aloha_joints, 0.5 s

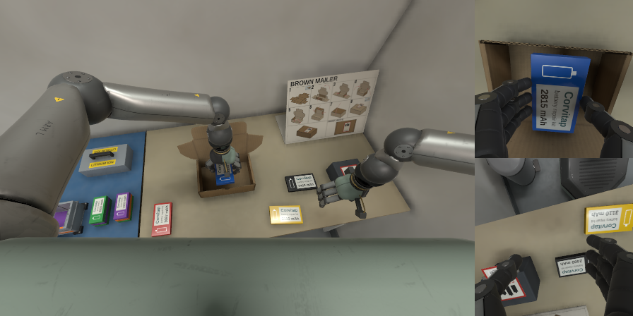R joints 85 73 -119 125 -62 -19 47, 338 -351 151, 0 1 -100, -1 100 1, 91, tips 0 -55 145, 23 54 146, 0 54 147, -23 54 146. L joints 79 16 -111 90 -66 -11 83, 476 50 116, 0 0 -100, -15 99 0, 67, tips 0 46 145, 23 -38 146, 0 -38 147, -23 -38 147. Torso joints 903. Base. Head 0 60. Camera 123 -4 813, 50 0 -87, 0 -100 0
[1.383, 0.276, -1.930, 1.574, -1.155, -0.185, 1.442, 0.53, 0.000, 0.046, 0.145, 0.023, -0.038, 0.146, 0.000, -0.038, 0.147, -0.023, -0.038, 0.147, 1.487, 1.273, -2.070, 2.182, -1.091, -0.338, 0.825, 0.72, 0.000, -0.055, 0.145, 0.023, 0.054, 0.146, 0.000, 0.054, 0.147, -0.023, 0.054, 0.146, 0.903, 0.000, 0.000, 0.000, 0.001, 1.046]

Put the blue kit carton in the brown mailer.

[1.250, 0.201, -2.006, 1.352, -1.008, -0.202, 1.310, 0.41, 0.000, 0.038, 0.144, 0.023, -0.033, 0.146, 0.000, -0.033, 0.147, -0.023, -0.033, 0.147, 1.486, 1.273, -2.071, 2.181, -1.087, -0.339, 0.822, 0.73, 0.000, -0.056, 0.145, 0.023, 0.054, 0.146, 0.000, 0.054, 0.147, -0.023, 0.054, 0.146, 0.904, 0.000, 0.000, 0.000, 0.000, 1.046]
